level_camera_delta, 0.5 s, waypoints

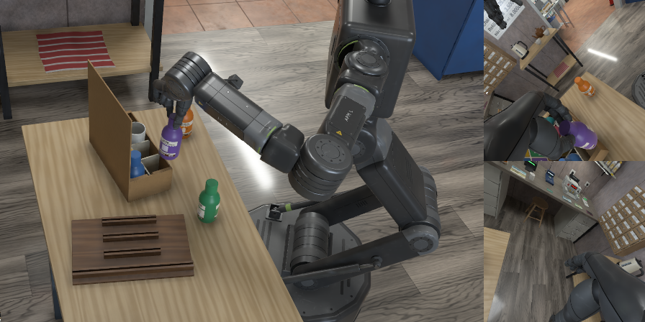R -69 735 1470, 0 100 0, -99 0 14, 96, tips 15 -12 123, 21 106 124, 4 106 125, -13 107 122, -28 104 102. L -15 919 1102, -6 100 0, 21 1 -98, 20, tips 15 -28 124, 24 -63 126, 6 -63 125, -10 -41 58, -21 -40 52. Base. Camera 1117, 10 68 73, 99 -14 0

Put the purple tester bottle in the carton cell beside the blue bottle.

R501500500 L478506487500499512485t501485496i499508498m500508497r499499499l500499499 B500500500
